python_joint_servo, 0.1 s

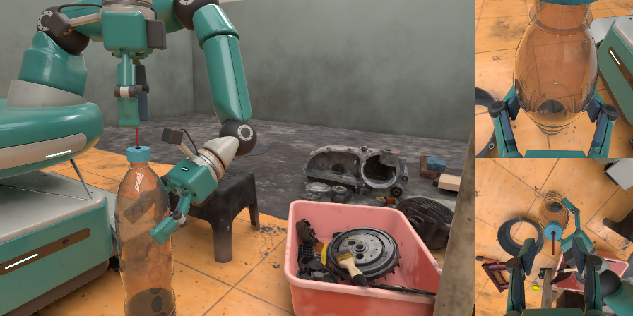R joints -34 50 90 -21 54 -169, 468 58 421, 0 0 -100, -61 79 0, 52. L joints 15 71 86 41 56 -150, 469 57 245, -20 -84 -50, -97 23 0, 78. Torso joints 48. Camera 851 -244 487, -54 80 -27, 83 56 1
right.servo_j([-0.585, 0.871, 1.567, -0.363, 0.940, -2.957])
right.gripper.move(0.052)
left.servo_j([0.264, 1.242, 1.499, 0.721, 0.979, -2.614])
left.gripper.move(0.078)
torso.move(0.048)

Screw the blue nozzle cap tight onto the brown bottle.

right.servo_j([-0.568, 0.916, 1.597, -0.392, 0.865, -2.939])
left.servo_j([0.264, 1.242, 1.499, 0.721, 0.978, -2.614])
left.gripper.move(0.074)
